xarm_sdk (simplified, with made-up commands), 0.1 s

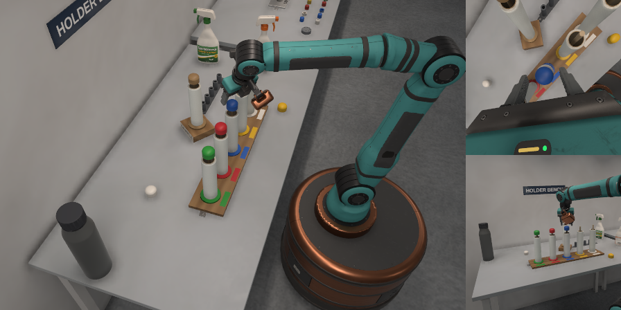R 555 49 275, 29 -25 -92, -65 -76 0, 62. Base. Camera 304 1065 1145, 16 -65 -74, -97 -25 1
arm.set_servo_cartesian([555.4, 49.4, 274.7, 180.0, -22.7, -40.5])
arm.set_gripper_position(481)
base.move(0.0, 0.0, 0.0)

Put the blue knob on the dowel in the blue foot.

arm.set_servo_cartesian([557.0, 49.0, 276.1, 179.9, -12.2, -40.4])
base.move(0.1, -0.1, 0.0)
